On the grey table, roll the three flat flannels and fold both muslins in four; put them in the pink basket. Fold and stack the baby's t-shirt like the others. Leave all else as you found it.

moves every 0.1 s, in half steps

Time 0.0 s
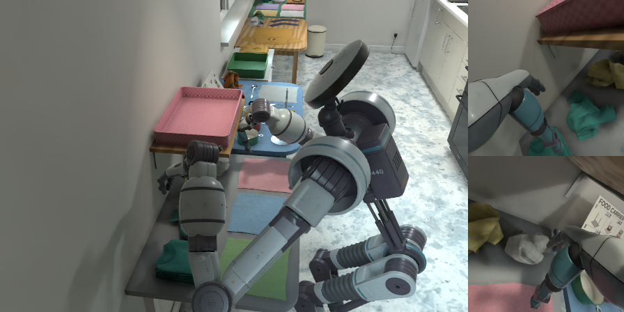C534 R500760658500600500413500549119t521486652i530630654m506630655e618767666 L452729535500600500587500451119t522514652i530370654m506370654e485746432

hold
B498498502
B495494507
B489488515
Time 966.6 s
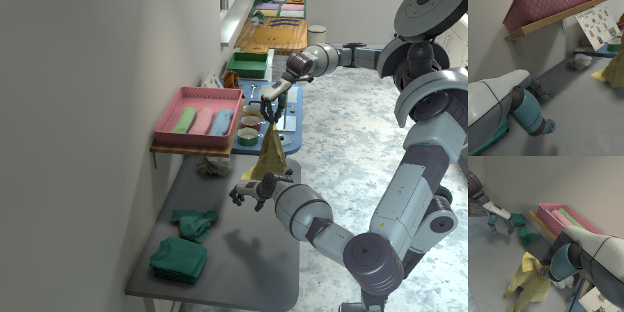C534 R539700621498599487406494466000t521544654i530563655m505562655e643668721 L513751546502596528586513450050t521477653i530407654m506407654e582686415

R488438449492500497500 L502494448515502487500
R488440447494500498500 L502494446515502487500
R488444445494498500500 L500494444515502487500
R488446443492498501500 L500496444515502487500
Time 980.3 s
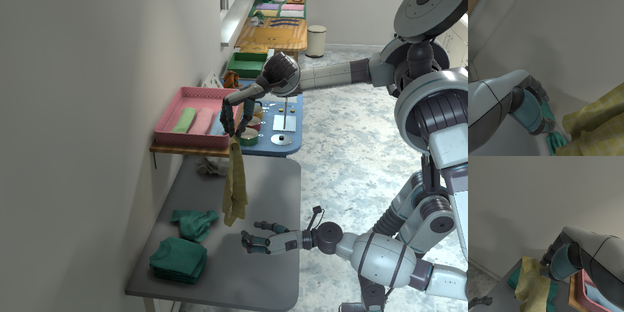C534 R500664533483593468402482499000t521544654i530563655m505562655e557673651 L514736496425517563564501577045t521475653i530409654m506409654e672727429

hold
hold
hold
hold
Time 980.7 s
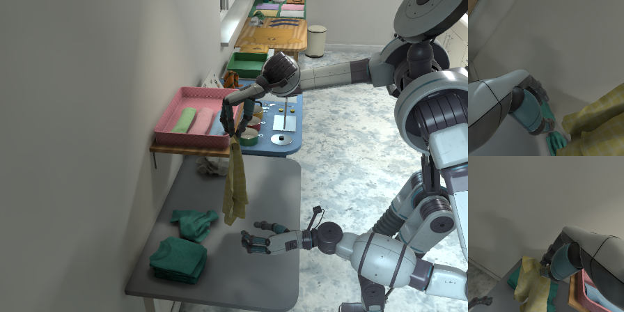C534 R500664533483593468402482499000t521544654i530563655m505562655e557673651 L514736496425517563564501577045t521475653i530409654m506409654e672727429

hold
hold
hold
hold
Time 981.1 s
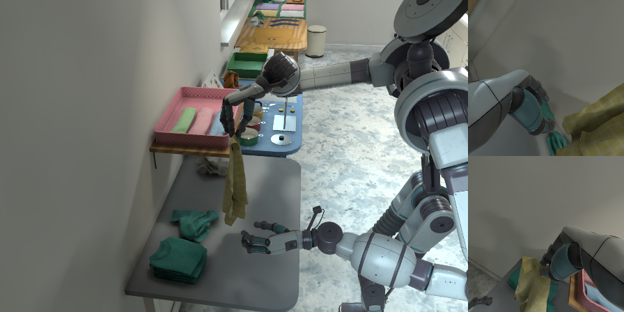C534 R500664533483593468402482499000t521544654i530563655m505562655e557673651 L514736496425517563564501577045t521475653i530409654m506409654e672727429

hold
hold
hold
hold
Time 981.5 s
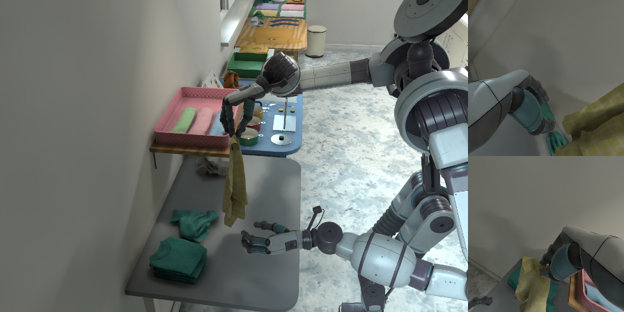C534 R500664533483593468402482499000t521544654i530563655m505562655e557673651 L514736496425517563564501577045t521475653i530409654m506409654e672727429

hold
hold
hold
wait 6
L500498502491506509500t500497500i500503500m500503500
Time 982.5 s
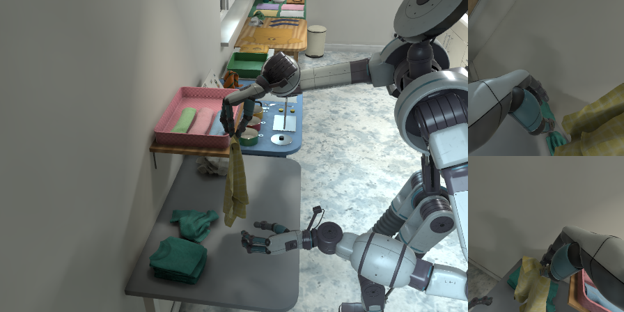C534 R500664533483593468402482499000t521544654i530563655m505562655e557673651 L514736496425517563565501576045t521475653i530409654m506409654e672727429

L500494506481512517500t500495500i500507500m500507500
L503492508475516522500t500495500i500505500m500505500
L503490508478516524500t500496500i500505500m500505500
L503494508480516523500t500496500i500504500m500504500
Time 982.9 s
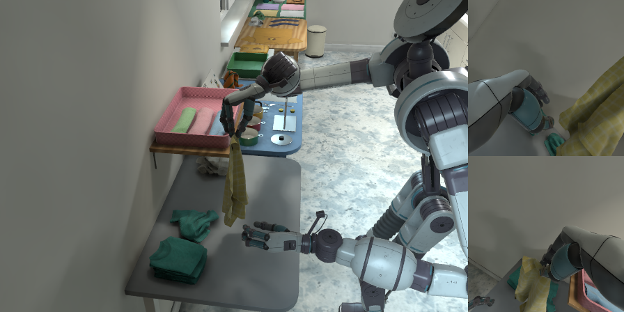C534 R500664533483593468402482499000t521544654i530563655m505562655e557673651 L514735498429517568570524567032t521469653i530416655m506416654e676731435

L501494508479514521500t500496500
L501494508479512519500m500501500e531572660
L501496508481512517500t500501500e518568671
L503498508483512517500t500499500e502554652
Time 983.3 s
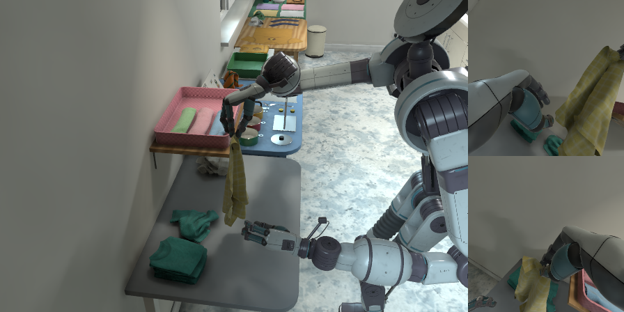C534 R500664533483593468402482499000t521544654i530563655m505562655e557673651 L515734500433518572571542556028t521467653i530419654m506418654e682744463

L503492508481514521500t500496499i500503500m500501500e486540617
L503492508480514523500t500498500i500500501e477528580
L500490506478516524500i500499500e473516540
L500490506478516524500i500499500e470508502
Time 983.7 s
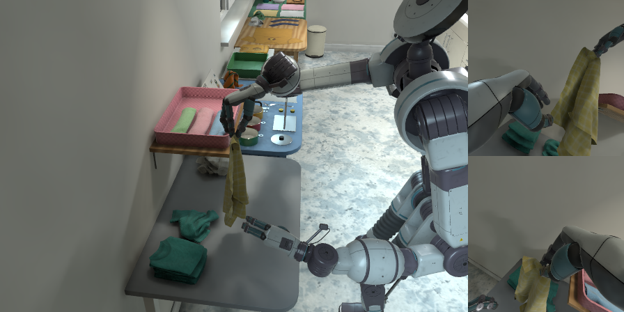C534 R500664533483593468402482499000t521544654i530563655m505562655e557673651 L515732501438519576568561541025t522465653i530419655m506419654e678750481

L501490508476516524500e472502476
L501492508475516522500e473500460
L497488510478516524500e469496454
L497492510478518524500e467494454
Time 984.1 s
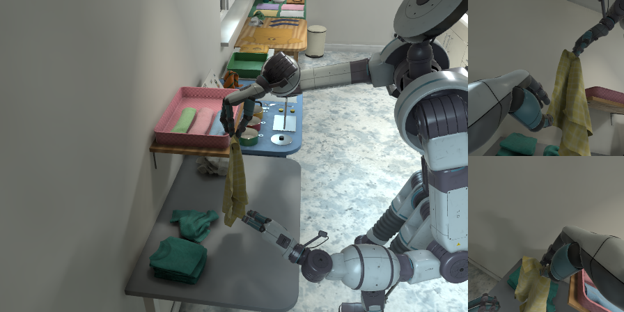C534 R500664533483593468402482499000t521544654i530563655m505562655e557673651 L516730504442522579559577522025t521465653i530419655m506419654e673750474

L497494510480518525500e460500473
L495494510482518525500
L491498513484518527500
L489496515484520527500
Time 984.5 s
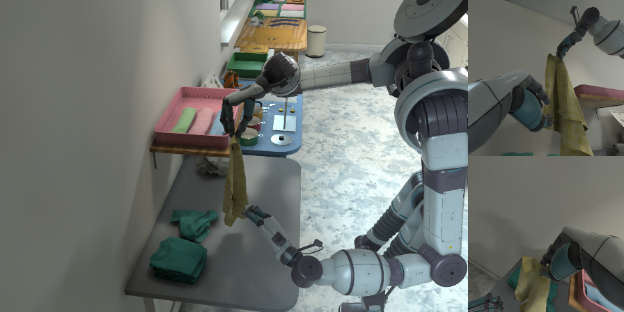C534 R500664533483593468402481500000t521544654i530563655m505562655e557673651 L515729506448522583545589505025t521465653i530419655m506419654e664751472

L489496515486520527500
L491496513484520527500e440506500
L491496513484520527500e440504500
L489496515484520525500
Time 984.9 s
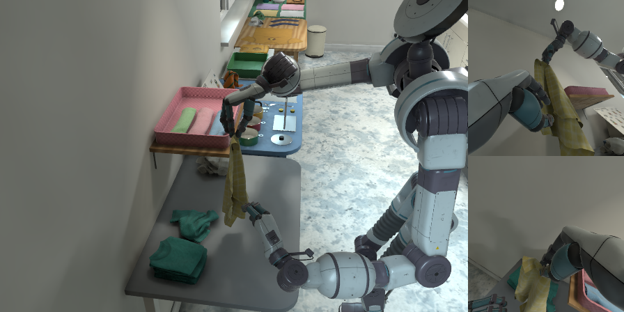C534 R500664533483593468402482500000t521544654i530563655m505562655e557673651 L513728509455522587526596490025t521465653i530419655m506419654e652752472

L489496515484520525500
L491496515484520527500
L491496513484520527500
L489496515484518527500
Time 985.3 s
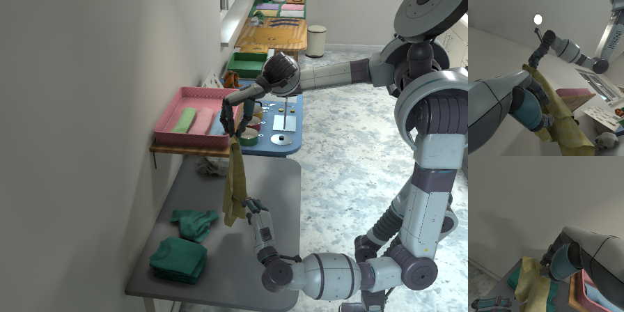C534 R500664533483593468402482500000t521544654i530563655m505562655e557673651 L512728512462523589505597477025t521465653i530419655m506419654e641751469

L489496515484518527500
L491496515484518523500
L495496508489512515500
hold
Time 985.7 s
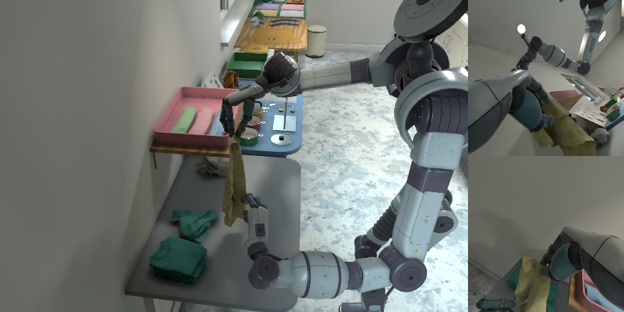C534 R499664533483593468402482500000t521544654i530563655m505562655e557673651 L510727514467526591489594469025t521465653i530419655m506419654e630749466

R500500500
hold
hold
hold
L498500502
